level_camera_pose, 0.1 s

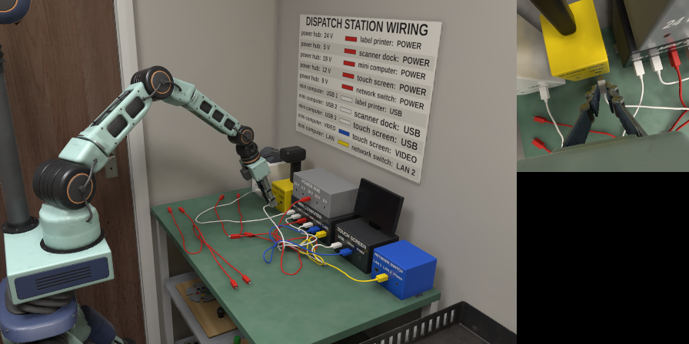R 47 670 1510, 36 91 20, 48 0 -88, 16. Base. Camera 730, 0 35 94, 100 -1 0
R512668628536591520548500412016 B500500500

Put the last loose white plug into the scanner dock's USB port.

R512668628536591520548500412000
